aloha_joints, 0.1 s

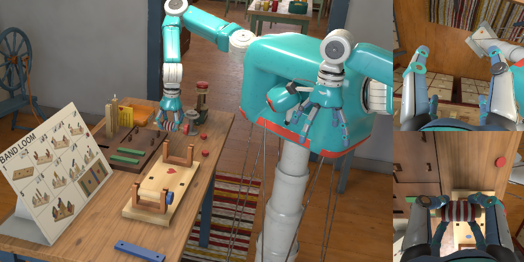R joints 68 102 -100 138 75 -57 -23, 258 -395 152, 1 -1 -100, 23 97 0, 49, tips 0 -31 122, 31 0 122, 0 32 122, -32 0 122. L joints 96 75 -60 118 -62 103 -21, 348 270 434, 0 0 -100, 0 -100 0, 126, tips 0 73 123, 73 0 123, 0 -73 123, -73 0 123. Torso joints 546. Base. Camera 1258 755 915, -63 -63 -46, -73 68 6
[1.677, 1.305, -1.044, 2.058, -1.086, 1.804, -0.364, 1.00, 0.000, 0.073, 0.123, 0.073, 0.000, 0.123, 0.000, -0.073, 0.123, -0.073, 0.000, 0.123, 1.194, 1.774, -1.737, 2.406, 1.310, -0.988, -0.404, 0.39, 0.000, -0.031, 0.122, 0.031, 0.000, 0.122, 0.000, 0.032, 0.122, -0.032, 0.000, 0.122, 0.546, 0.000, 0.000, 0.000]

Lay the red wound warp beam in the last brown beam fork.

[1.677, 1.306, -1.044, 2.058, -1.086, 1.804, -0.364, 1.00, 0.000, 0.073, 0.123, 0.073, 0.000, 0.123, 0.000, -0.073, 0.123, -0.073, 0.000, 0.123, 1.209, 1.631, -1.692, 2.439, 1.272, -1.056, -0.215, 0.27, 0.000, -0.012, 0.114, 0.001, 0.000, 0.109, 0.000, 0.002, 0.109, -0.003, 0.000, 0.109, 0.546, 0.000, 0.000, -0.001]
